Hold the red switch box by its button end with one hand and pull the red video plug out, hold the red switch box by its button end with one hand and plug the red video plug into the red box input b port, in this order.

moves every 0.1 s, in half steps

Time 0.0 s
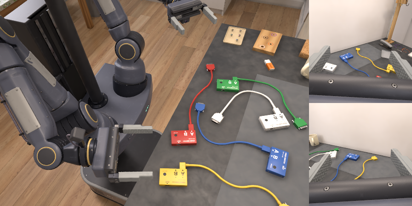C552 R490624312600507501501496400110e398573364 L529612415540507409408499460110e434579477

hold
hold
Re485504495
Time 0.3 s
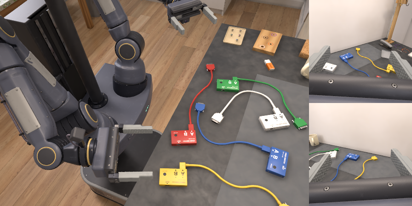C552 R490624312600507501501496400110e398573364 L529612415540507409408499460110e434579477

Re474508491
R499500502500500500471e474510491 L499500497500500500460
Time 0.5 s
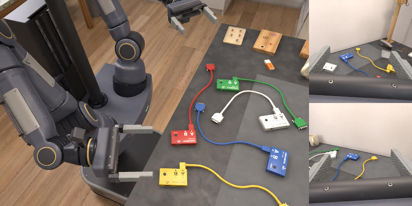C552 R490624312600507501502496400110e395574363 L529612415540507408408499460110e434579477

R497508509500500506500e480508508 L497512490506504500460
R492520523500500513500 L495528479514508503460
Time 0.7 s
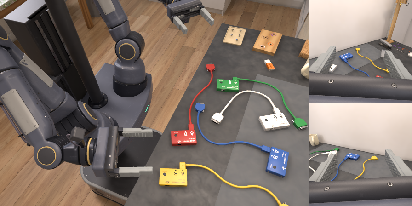C552 R490624313600507501502496400088e393575363 L529612415540507408408499460089e434579477

R490534541501502522500 L495548462524512504460
R491548556503502529500 L491566448530516506464
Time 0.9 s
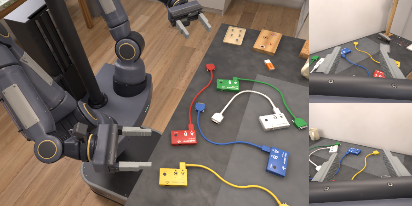C552 R489628317599515501501496400081e391576368 L528618411535516408406501465069e437578477

R497558567500502534500 L489576436533520508500
R505560568500502534500 L488578434534520506500
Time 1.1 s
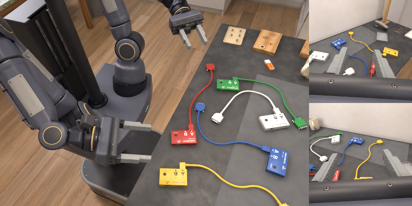C552 R489634324596527500501497400081e389579376 L527626404527528408404502472040e443576478

R514562567502502537500 L488578432534518506500
R519562564502500537500e510510542 L488578434531518507500
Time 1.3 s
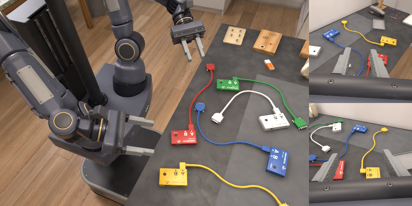C552 R489639330593536500501497400081e389581382 L526632399522537410403503478034e451575478

R525560562502500537500e524500528 L489578435528516506500
R531562562502502537500e534490517 L489578435526514505500
